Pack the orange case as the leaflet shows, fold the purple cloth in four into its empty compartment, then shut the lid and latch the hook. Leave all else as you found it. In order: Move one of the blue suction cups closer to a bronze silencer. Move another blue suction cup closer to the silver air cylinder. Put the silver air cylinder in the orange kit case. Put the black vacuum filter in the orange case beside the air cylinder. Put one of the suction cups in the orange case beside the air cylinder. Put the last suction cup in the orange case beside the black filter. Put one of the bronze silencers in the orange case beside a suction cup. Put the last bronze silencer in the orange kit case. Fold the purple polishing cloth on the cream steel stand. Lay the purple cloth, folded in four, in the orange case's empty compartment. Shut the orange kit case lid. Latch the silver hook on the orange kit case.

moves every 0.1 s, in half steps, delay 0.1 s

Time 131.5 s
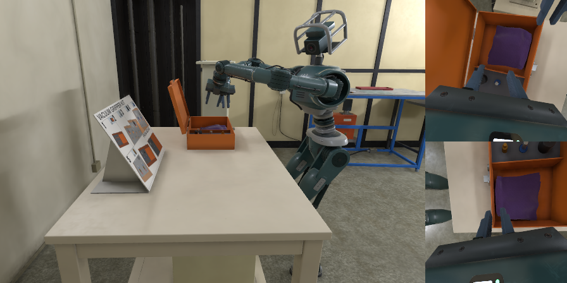C517 R523568642505593464403495475019e571511716 L499557604471589535595530503058e571518535

R526502503515466512500 L440458461486490535510
R526502503513468512497 L440458461484488534500
R528500505513468510496 L442458463484488534510
R528500505515468510500 L442456463484488536500
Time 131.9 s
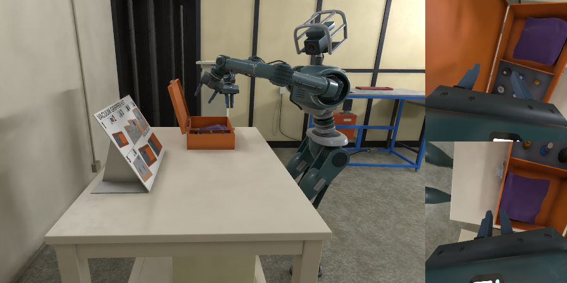C517 R528569642504596474411492455015e571509715 L487549596450583524586551505073e572514535

R526500503515468512500 L442456461484488536510
R526500505515466512500e505480493 L442454461486488535500
R526500505515466510500 L442454461486490535509
R526500503515468510500 L444452461484490534500
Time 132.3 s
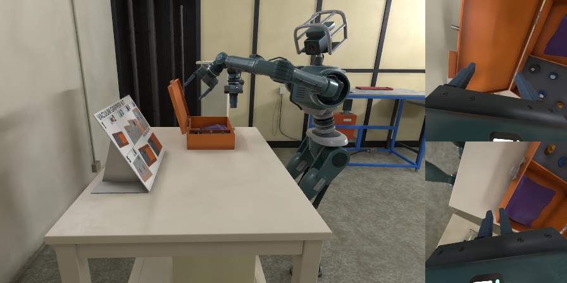C517 R535569643501599487428491431015e572505714 L473538588426567509567574504096e573510536

R526500503515468510497 L446456461484488532504
R524500505513468512500 L457464471489490527500
R524500505513468512500 L470476480492494519500
R524498503515468512500 L485486490497498512500
